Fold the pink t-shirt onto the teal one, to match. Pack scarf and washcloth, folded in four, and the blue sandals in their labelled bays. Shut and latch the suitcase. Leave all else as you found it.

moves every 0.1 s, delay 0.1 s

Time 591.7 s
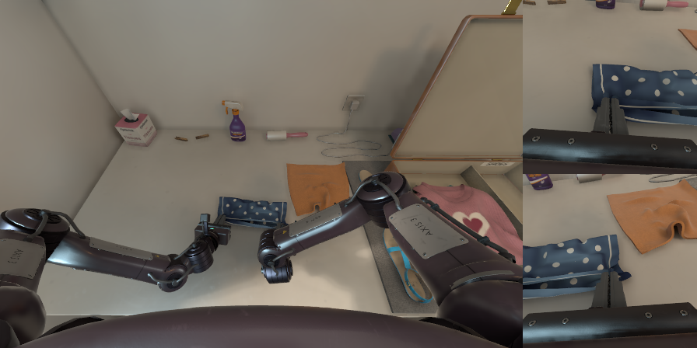C551 R515671328513556582599500485002e561582302 L461671336513556582599500485002e393582282 E500552

hold
hold
hold
R500498496 L501499497
R500498493 L501499494500500501500e497503494
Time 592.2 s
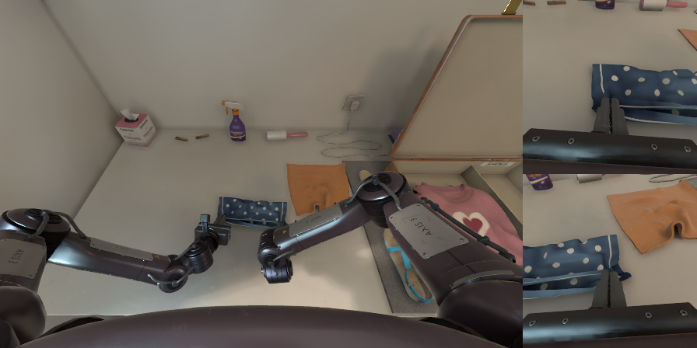C551 R515671328513556582599500485002e561582301 L461671336513556582599500485002e393582282 E500552

R500499492 L501499493e496505492
R500500493500500500521 L500499493500500500520e496504493
R500499496
hold
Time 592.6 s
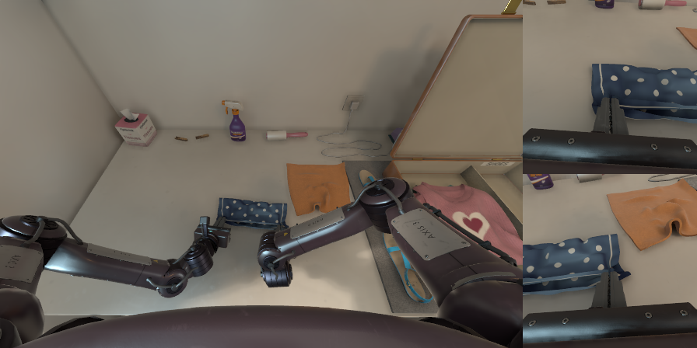C551 R515671326513556582599500485002e563585300 L460671334513556582599500485002e391584280 E500552

hold
R501500499
hold
R501499499500500500518 L501499498500500500518
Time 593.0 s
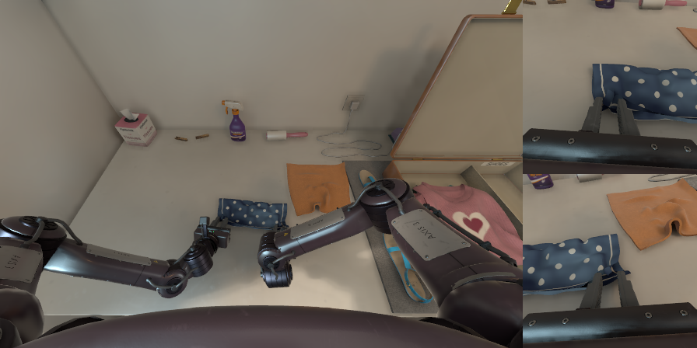C551 R515671326513556582599500485023e563585300 L460671334512556582599500485022e391584279 E500552

hold
hold
hold
R500499498500500500504 L500499499500500500504
